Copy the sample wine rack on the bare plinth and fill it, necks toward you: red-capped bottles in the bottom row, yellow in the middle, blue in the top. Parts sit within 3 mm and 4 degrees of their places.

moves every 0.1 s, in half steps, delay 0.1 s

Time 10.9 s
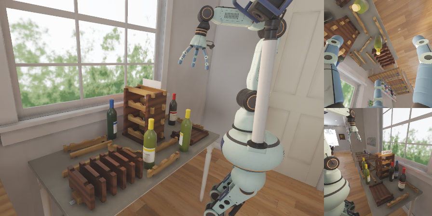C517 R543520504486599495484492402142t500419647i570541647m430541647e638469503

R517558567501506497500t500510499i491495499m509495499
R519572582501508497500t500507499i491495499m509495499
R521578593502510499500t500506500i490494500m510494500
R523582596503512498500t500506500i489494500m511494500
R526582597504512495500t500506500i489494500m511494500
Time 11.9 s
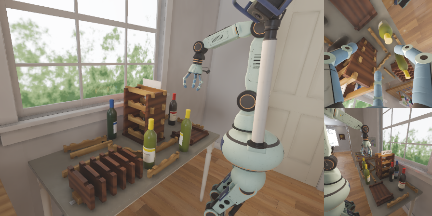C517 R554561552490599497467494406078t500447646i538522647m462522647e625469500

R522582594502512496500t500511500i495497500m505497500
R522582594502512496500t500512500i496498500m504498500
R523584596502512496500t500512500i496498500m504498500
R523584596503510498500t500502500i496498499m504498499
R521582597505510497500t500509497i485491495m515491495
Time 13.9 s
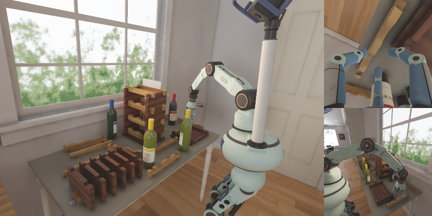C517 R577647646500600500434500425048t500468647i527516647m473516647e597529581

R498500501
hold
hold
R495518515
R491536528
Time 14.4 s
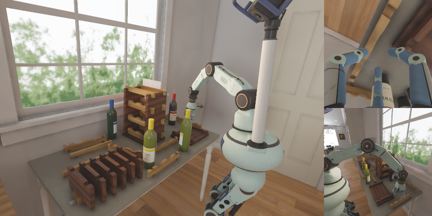C517 R577648647500600501434500425048t500468647i527516647m473516647e596530582

R491548528498500501500
R495548522t500505500i495497500m505497500
R497546511
R499538503t500501500i498499500m501499500
R500522500t500506498i493496497m507496497
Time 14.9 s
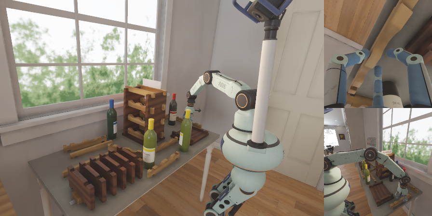C517 R575660652500600499434499425039t500472647i524514647m476514647e596545586

Rt500511497i487493495m512493495
Rt500512496i486492494m514492494
R500500500500498500500
Rt500514493i488490492m512491493
Rt500516492i488490492m511490493
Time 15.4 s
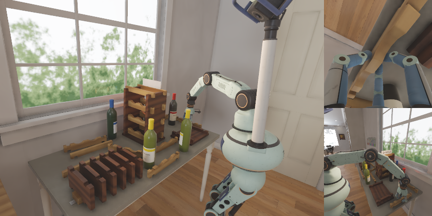C517 R575662653500600500435500424020t500478645i512510643m488509642e596548586

Rt500519492i489489493m511489494
Rt500517493i489490493m511490493
Rt500518492
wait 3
R498498501i492489494m508489493
hold
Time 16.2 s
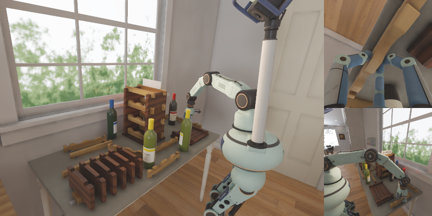C517 R575662653500600500435500424014t500478645i506509641m493509641e596548586

hold
hold
R499472498500504500500
R497442495500512500500i493488493
R493424485502534499500
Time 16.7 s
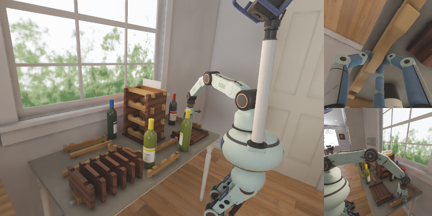C517 R575660653500600500434499425013t500478645i506509641m493509641e596546586

R488422472501554497500
R479436454501564497500
R473460437501566497500
R469478425500568496500m507488493
R470490423498566497500
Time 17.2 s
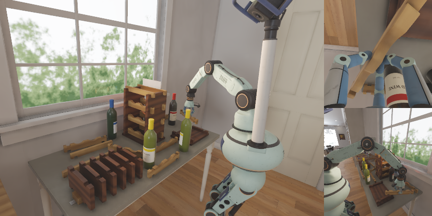C517 R570643642501600501406502465013t500478645i506509641m493509641e593526578

R470498423499566498500
R471502422499568498500i494487493
R471504422498568497500
R472506423498566497500
R473510420496564498500
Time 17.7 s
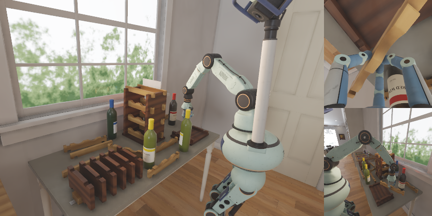C517 R562642621504600499404504528013t500478646i506509641m493509641e586516569

R476514426497558499500
R483526445499538498500
R490534468499518498500
R494522487t500519491i495486494m507487493
R498506497
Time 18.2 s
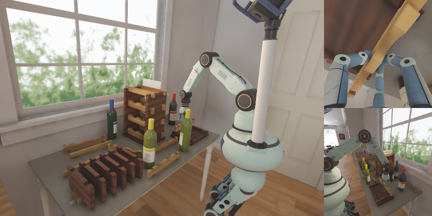C517 R557648604505600496425506566013t500478646i506509641m493508641e580515564

hold
hold
R501502502499500503500
R501506502
R501510502501498502500m506487494
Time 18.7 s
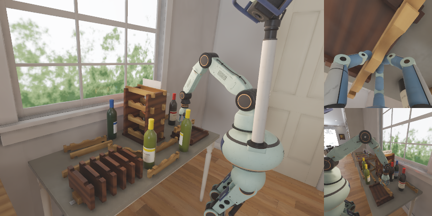C517 R556649603504600496425506566013t500478646i506508641m493508641e580515564

R498510501501498502500
R500510500
R500512500
R500512500
R500510500
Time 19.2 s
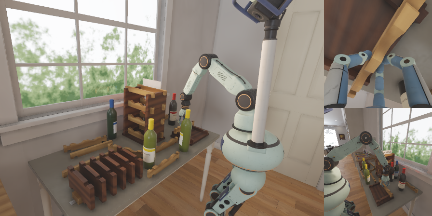C517 R556652604503600496424505565013t500478646i506508641m493508642e580517566

R500510500
R500510500
R501510502t500519491i496486494m505487494
R501510502
R501510502
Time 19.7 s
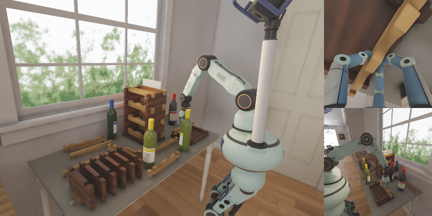C517 R556655604503600496424505565013t500478646i506508641m493508642e579520567

R501508502
hold
hold
R500500500
hold
hold
Ri497486494m504487494
R500500500
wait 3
Rt500517492i497489495m503490495
Rt500507497i499496498m501496498
Rt500499500i501500500m499500500
